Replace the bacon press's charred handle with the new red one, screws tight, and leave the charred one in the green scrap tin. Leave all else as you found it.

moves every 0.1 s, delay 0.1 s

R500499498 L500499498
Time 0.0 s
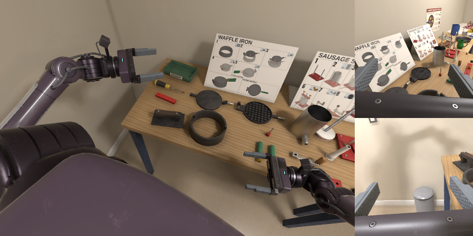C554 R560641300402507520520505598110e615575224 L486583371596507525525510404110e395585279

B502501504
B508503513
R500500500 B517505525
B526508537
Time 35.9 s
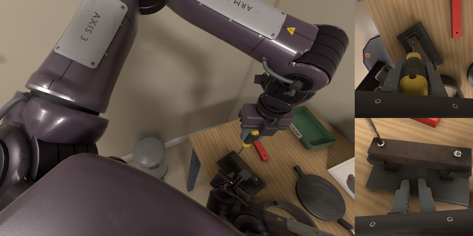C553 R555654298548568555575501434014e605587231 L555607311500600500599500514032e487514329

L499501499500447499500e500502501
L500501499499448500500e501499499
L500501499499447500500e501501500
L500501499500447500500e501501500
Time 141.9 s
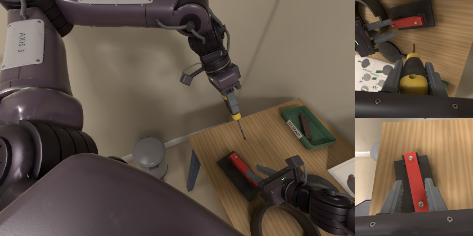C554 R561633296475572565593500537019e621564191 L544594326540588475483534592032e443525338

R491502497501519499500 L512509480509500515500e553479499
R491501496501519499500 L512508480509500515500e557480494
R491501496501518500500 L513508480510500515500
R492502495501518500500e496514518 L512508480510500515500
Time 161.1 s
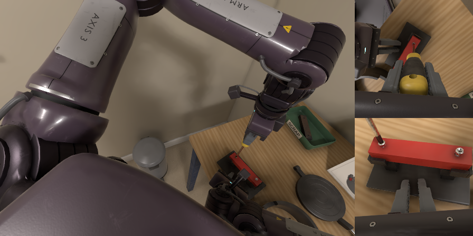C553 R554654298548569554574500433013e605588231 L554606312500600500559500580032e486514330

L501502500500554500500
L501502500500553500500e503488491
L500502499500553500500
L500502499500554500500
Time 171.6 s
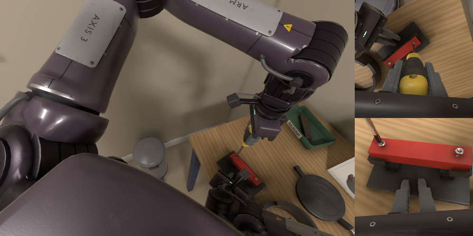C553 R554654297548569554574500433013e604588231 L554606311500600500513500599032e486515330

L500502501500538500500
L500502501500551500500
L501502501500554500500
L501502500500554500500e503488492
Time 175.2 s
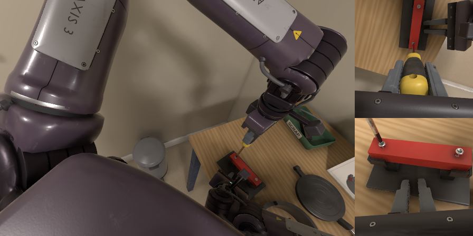C553 R554654297548569554574500433013e604588231 L555605310500600499426499433032e488500318

L501499501500446499500e499512510
L500500502500446499500
L499500501500445500500
L499500501500445500500
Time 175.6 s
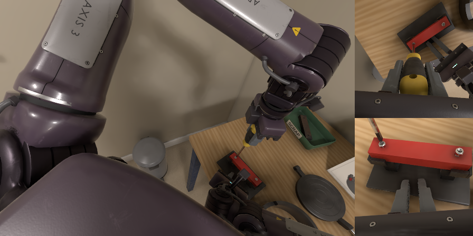C553 R554654297548569554574500433013e604588231 L556605311500600500499500400032e487505323

L499500501500446500500
L499499502500446500500e500511507
L498499501500446500500
L498500500500445500500e500509505
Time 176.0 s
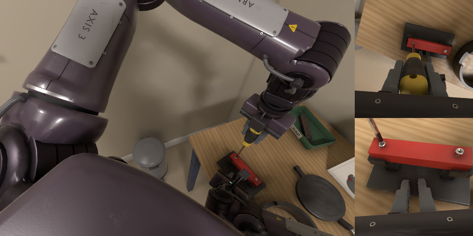C553 R554654297548569554574500433013e604588231 L555605312500600500580500440032e486512328

L498500500500445500500e500502501
L498500500500446500500e500500500
L498500500500446500500e500499499
L498500499500445500500
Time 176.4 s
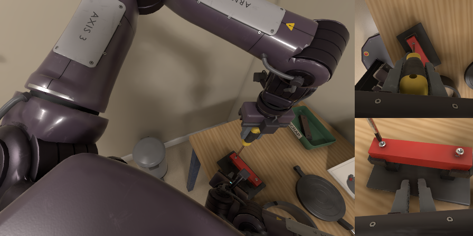C553 R554654297548569554574500433013e604588231 L555605312500600500598500518032e486513329

L498499498500446500500e500500500
L498499499500446500500e500499500
L498499499500445500500e501497498
L498501498500448500500e501500500
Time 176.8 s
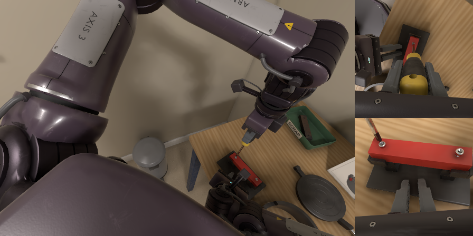C553 R554654297548569554574500433013e604588231 L554605312500600500561500579032e485513329

L499504498500461500500
L500507499499475500500
L500506500499487500500
hold
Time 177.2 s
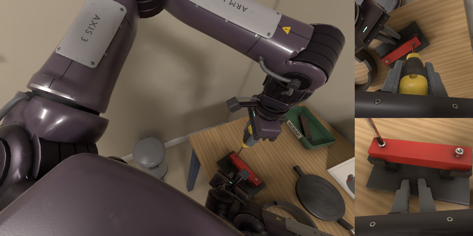C553 R554654297548569554574500433013e604588231 L554607311500600500506500600032e486515330

hold
L500503500500523500500
L500503501500546500500e502490493
L501503501500553500500
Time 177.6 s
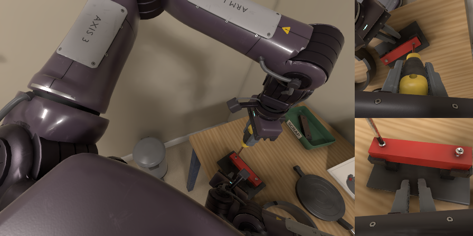C553 R554655298548569554574500433013e605588231 L554607311500600500515500599032e486515330

L501503500500554500500
L501503500500554500500e503489492
L501503500500554500500
L501503500500555499500e503488490
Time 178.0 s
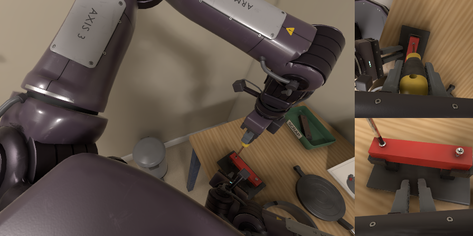C553 R554654298548569554574500433013e605588231 L555607312499600500587501550032e487508325

L500503499500555499500
L501503499500554500500
L501503499500554500500e505489488
L501503499500554500500
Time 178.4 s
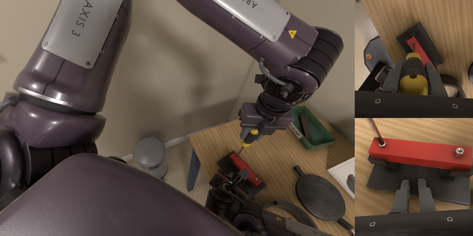C553 R554654298548569554574500433013e605588231 L555607312500600500596500472032e488502321

L500503498500555500500
L500503498500555500500
L500503498500554500500
L499503498500554500500e503495493
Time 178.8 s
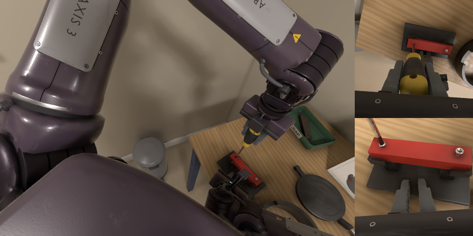C553 R554654298548569554574500433013e605588231 L556607312500600500554500416032e489499317

L499503499500554500500e501499498
L499503499500554500500
L498503499500554500500e501501501
L498503499500555500500
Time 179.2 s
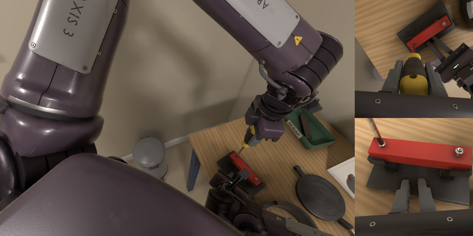C553 R554654298548569554574500433013e605588231 L556607311500600500478500402032e490496314

L498503499500555500500e501501501
L498503500500554500500e500503503
L498503500500554500500e501501500
L498503500500555500500e501501501
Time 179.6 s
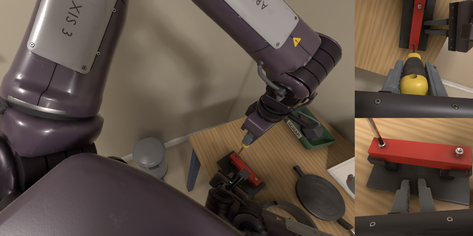C553 R554654298548569554574500433013e605588231 L555607310500600500414500449032e489496314

L498503500500553500500
L498503500500540500500
L499503500500528500500
L499503500500523500500
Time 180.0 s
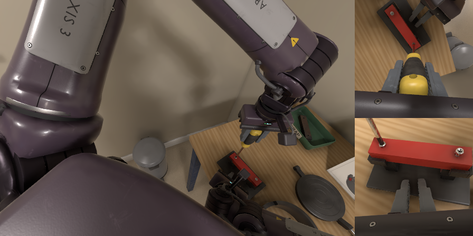C553 R554655298548569554574500433013e605588231 L555607310500600500401500515032e489495313

L499503500500521500500
R500500500500500500500 L500500500500496500500
L500500500500489500500
hold
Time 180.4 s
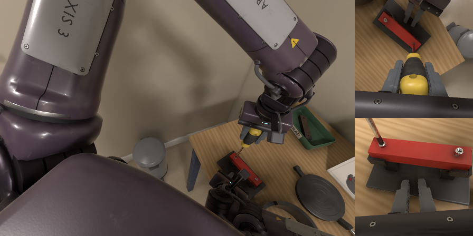C553 R554654297548569554574500433013e604588231 L554607311500600500404500530032e489494311

hold
hold
L498492498
L499486496502500499500
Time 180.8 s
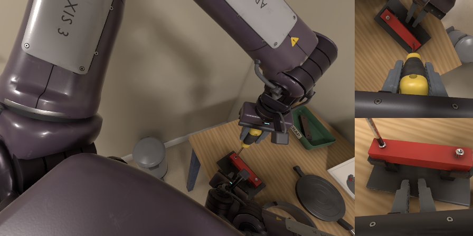C554 R554654297548569554574500433013e604588231 L554607310500600499404500527032e489494311

L506488487502496499500
L514493476500491500500
L522496466500486500500
L527497460500484500500
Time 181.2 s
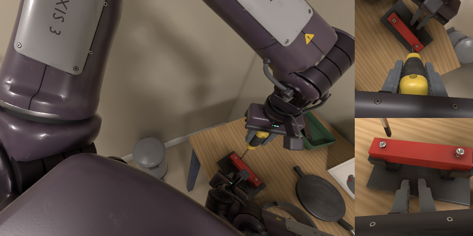C554 R554654297548569554574500433013e604588231 L559602303500600501402500517032e492494308

L523499464500486499500
L516500474500486499500
L508499487500472499500
L502499496499456499500
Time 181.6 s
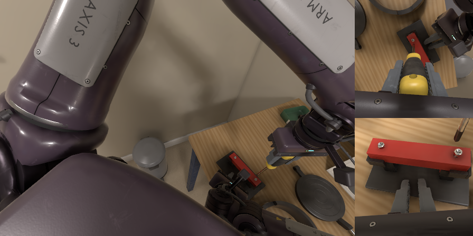C553 R554654297548569554574501433013e604588231 L567602291500600501400500497032e498496305

L500499501499448499500
L499500502499446499500
L500500501500446499500
L500500500500447500500e504512509
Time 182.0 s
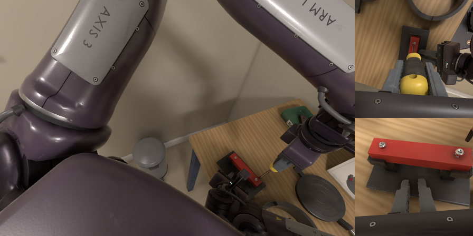C554 R554654297548569554574500433013e604588231 L568602290501600500436501423032e501504311

L499499500500447500500
L499499501500446499500
L499500502500446499500
L498500502500446500500
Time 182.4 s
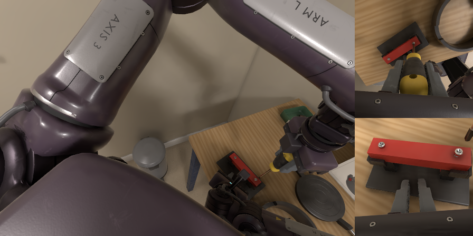C553 R554655297548569554574501433013e604588231 L569602290501600501502501400032e501508315

L498499501500446500500e501505502
L498499500500446499500e499499500
L497499500500447499500e499498500
L497499500500447499500e499502502
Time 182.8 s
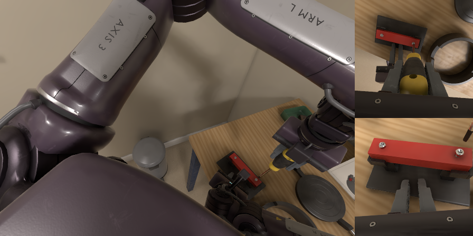C554 R554655297548569554574500433013e604588231 L568602291500600501581500441032e501511317

L497499501500446499500e499501501
L497500500499446500500e499499500
L497499500499446500500e499500501
L497499499500446499500e500501501
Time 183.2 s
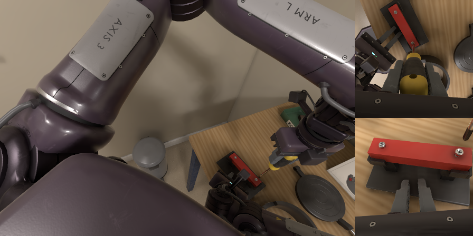C554 R554655297548569554574500433013e604588231 L568602291500600501598500519032e501511317

L497500498500446499500e500502501
L498500498500446499500e500499499
L498499498499447500500e501501500
L498499498499446500500e501500500
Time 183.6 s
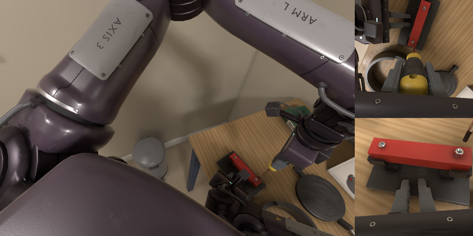C554 R554654297548569554574500433013e604588231 L567602291501600501561499579032e500510317

L498499498500446499500e501503502
L498499498500450499500
L498499498499469500500
L499500499500489500500
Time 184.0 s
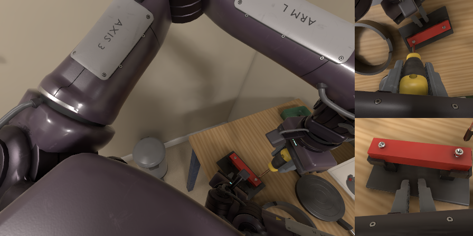C553 R554655297548569554574501433013e604588231 L567602290501600501486499599032e501512319

hold
L498499499500500500500
L498500500
R499503500 L498505500
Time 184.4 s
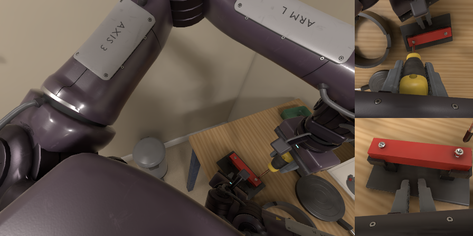C554 R554655297548569554574501433013e604588231 L567602290500600501476499597032e501513319

R499506500 L497510500
L497511500
R500507499 L499509501500503500500e501502499
L500505501500522500500e501495495
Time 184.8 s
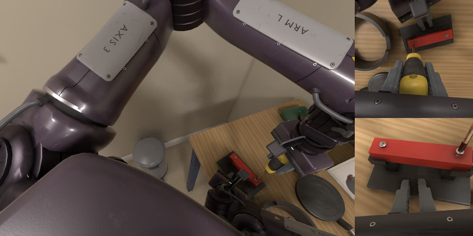C553 R554655298549568555574501433013e604588232 L566606290500600501476499597032e502516320

L500503501500543500500e500490493
L501503502500552500500
L501503501501553500500
L501503501501553500500e501488489
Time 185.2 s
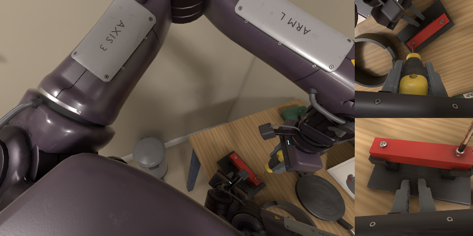C553 R554655298549568555574501433013e604587232 L567606292500600500538500593032e502510317

L501503501501554500500
L501503500501554500500
L501503500501554500500e502487487
L501503500501554500500
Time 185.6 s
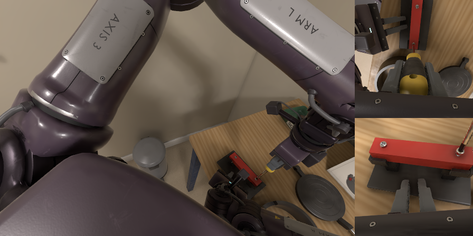C553 R554654298549568555574501433013e604587232 L568606292500600501589499546032e502506314

L501503499501553500500
L501503499501554500500e502488484
L501503499500554500500
L500503499500554500500
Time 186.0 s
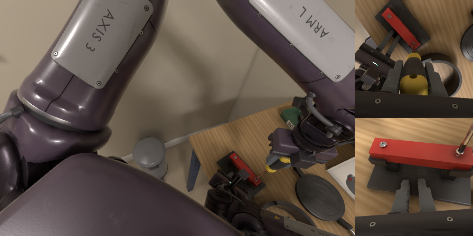C553 R554655298549568555574501433013e604587233 L568607292500600501591500459032e502499306

L500503498501554500500e502490482
L500503498501553500500e502494487
L500503498501553500500e502500496
L499503499500554500500e502501499
